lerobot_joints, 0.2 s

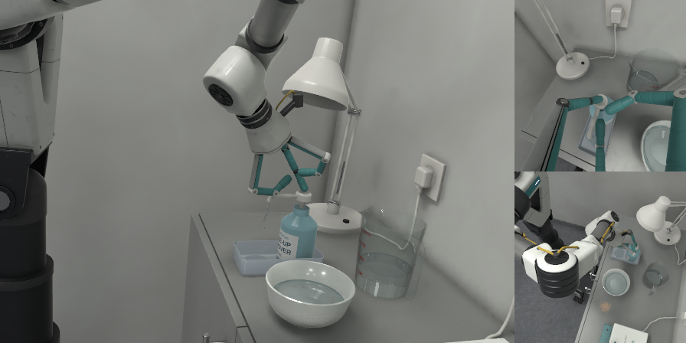R joints 114 15 -122 120 -134 48 44, 510 105 168, 57 38 -73, 7 -91 -42, 8, tips 0 0 199, 13 8 146, -14 8 146. Torso joints 485. Camera 279 -866 498, 13 95 -30, 99 -11 11
{"j1.pos": 114.4, "j2.pos": 14.6, "j3.pos": -122.5, "j4.pos": 119.6, "j5.pos": -134.3, "j6.pos": 48.0, "j7.pos": 43.7, "grip.pos": 5, "thumb_x.pos": 0.0, "thumb_y.pos": 0.1, "thumb_z.pos": 199.4, "index_x.pos": 13.4, "index_y.pos": 7.7, "index_z.pos": 146.1, "middle_x.pos": -13.9, "middle_y.pos": 8.1, "middle_z.pos": 146.1, "t1.pos": 485.3}

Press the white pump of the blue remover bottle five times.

{"j1.pos": 112.4, "j2.pos": 14.1, "j3.pos": -122.9, "j4.pos": 119.0, "j5.pos": -136.3, "j6.pos": 48.4, "j7.pos": 44.4, "grip.pos": 5, "thumb_x.pos": 0.0, "thumb_y.pos": 0.0, "thumb_z.pos": 199.7, "index_x.pos": 13.4, "index_y.pos": 7.8, "index_z.pos": 146.0, "middle_x.pos": -13.9, "middle_y.pos": 8.1, "middle_z.pos": 146.0, "t1.pos": 484.7}
